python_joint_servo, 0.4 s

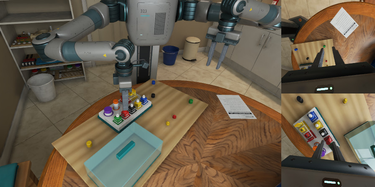R joints 76 43 -77 113 82 -98 160, 556 -210 873, 0 0 -100, 100 -2 0, 35. L joints 93 48 -76 125 101 -102 28, 481 225 1010, 0 0 -100, 77 64 0, 36. Torso joints 654. Camera 1129 -252 1382, -78 15 -61, 17 99 3
right.servo_j([1.327, 0.746, -1.338, 1.967, 1.428, -1.703, 2.786])
right.gripper.move(0.035)
left.servo_j([1.621, 0.844, -1.321, 2.183, 1.764, -1.786, 0.488])
left.gripper.move(0.036)
torso.move(0.654)

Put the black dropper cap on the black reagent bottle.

right.servo_j([1.390, 0.662, -1.341, 2.110, 1.506, -1.746, 2.278])
